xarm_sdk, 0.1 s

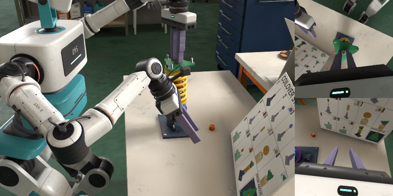R 582 -169 122, 54 8 -84, 13 -99 -1, 48. L 506 55 287, 0 0 -100, -69 72 0, 18. Base. Camera 574 -985 670, -15 87 -46, 99 16 -2
right.set_servo_cartesian([582.1, -168.6, 122.2, -179.4, -32.9, 7.3])
right.set_gripper_position(316)
left.set_servo_cartesian([505.7, 55.3, 286.9, 180.0, -0.1, -136.0])
left.set_gripper_position(120)
base.move(0.0, 0.0, 0.0)

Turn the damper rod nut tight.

right.set_servo_cartesian([581.9, -168.6, 122.4, -179.4, -32.9, 7.3])
left.set_servo_cartesian([504.6, 55.1, 286.9, 180.0, -0.1, -156.0])
left.set_gripper_position(0)
